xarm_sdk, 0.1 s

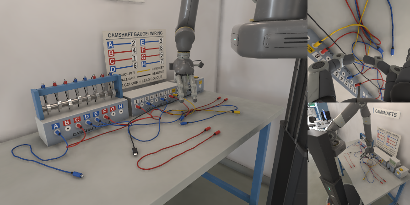R 358 -292 960, 5 -7 -100, -36 93 -8, 21, tips 0 -23 158, 30 125 157, 0 21 160, -30 124 157. Base. Camera 230 698 1255, 25 -91 -33, -97 -25 -4
arm.set_servo_cartesian([358.4, -292.5, 959.5, -175.4, 1.5, -158.8])
arm.set_gripper_position(114)
arm.move_thumb(0.0, -23.0, 158.1)
arm.move_index(30.3, 124.6, 156.8)
arm.move_middle(0.0, 20.9, 159.8)
arm.move_ring(-30.3, 124.5, 156.8)
base.move(0.0, 0.0, 0.0)

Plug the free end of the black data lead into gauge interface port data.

arm.set_servo_cartesian([376.3, -242.5, 962.4, -176.1, 1.3, -148.3])
arm.move_thumb(0.0, -22.8, 158.1)
arm.move_index(30.3, 125.0, 156.6)
arm.move_middle(0.0, 21.5, 159.9)
arm.move_ring(-30.3, 124.8, 156.5)
